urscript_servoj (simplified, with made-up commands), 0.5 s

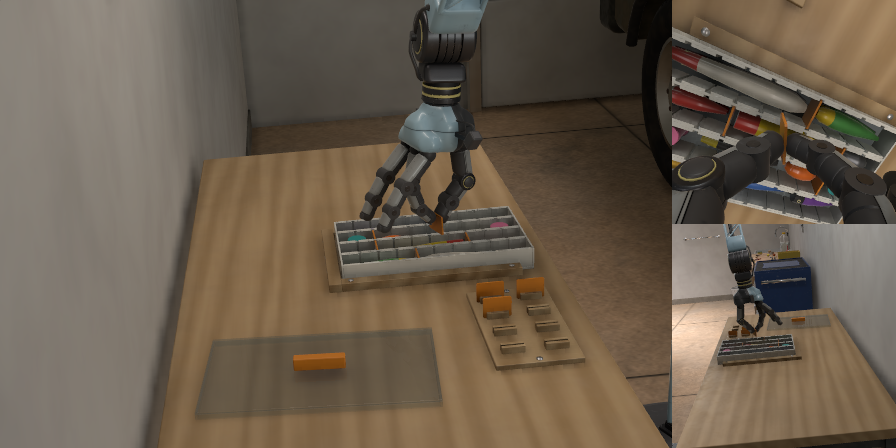R joints -24 71 -40 126 -67 -40 75, 529 -116 97, 9 0 -100, 100 -2 9, 0, tips 0 -12 176, 30 107 170, 0 10 178, -30 106 171. Torso joints 813. Camera 1320 1208 723, -39 -84 -38, -89 45 -7
servoj([-0.4135, 1.2324, -0.7015, 2.2036, -1.1712, -0.7026, 1.3005])
rq_move(255)
set_thumb([0.000, -0.012, 0.176])
set_index([0.030, 0.107, 0.170])
set_middle([0.000, 0.010, 0.178])
set_ring([-0.030, 0.106, 0.171])
set_torso([0.813])

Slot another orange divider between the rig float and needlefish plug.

servoj([-0.2590, 1.2485, -0.6866, 2.1238, -1.2285, -0.6482, 1.6092])
set_thumb([0.000, -0.007, 0.174])
set_index([0.030, 0.106, 0.170])
set_middle([0.000, 0.003, 0.176])
set_ring([-0.030, 0.105, 0.170])
set_torso([0.815])
